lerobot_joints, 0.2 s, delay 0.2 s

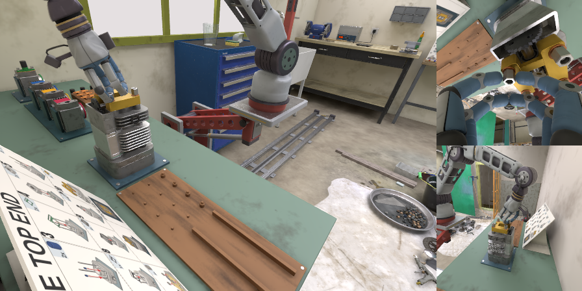R joints 102 44 67 6 90 105, 187 -591 237, 18 33 -93, -88 48 0, 17, tips 19 -16 130, 18 17 130, -18 7 130, -18 -9 130. Torso joints 395. Camera 717 -840 445, -53 66 -53, 75 66 7
{"j1.pos": 102.1, "j2.pos": 44.2, "j3.pos": 67.2, "j4.pos": 6.0, "j5.pos": 89.7, "j6.pos": 105.2, "grip.pos": 14, "thumb_x.pos": 19.0, "thumb_y.pos": -16.4, "thumb_z.pos": 130.3, "index_x.pos": 18.4, "index_y.pos": 16.7, "index_z.pos": 130.1, "middle_x.pos": -18.4, "middle_y.pos": 6.8, "middle_z.pos": 130.2, "ring_x.pos": -18.4, "ring_y.pos": -8.7, "ring_z.pos": 129.7, "t1.pos": 394.7}

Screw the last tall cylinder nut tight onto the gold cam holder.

{"j1.pos": 102.1, "j2.pos": 44.1, "j3.pos": 67.1, "j4.pos": 6.0, "j5.pos": 90.1, "j6.pos": 105.3, "grip.pos": 20, "thumb_x.pos": 19.0, "thumb_y.pos": -20.2, "thumb_z.pos": 130.7, "index_x.pos": 18.4, "index_y.pos": 21.3, "index_z.pos": 130.9, "middle_x.pos": -18.4, "middle_y.pos": 18.8, "middle_z.pos": 130.2, "ring_x.pos": -18.4, "ring_y.pos": -19.3, "ring_z.pos": 130.8, "t1.pos": 394.7}
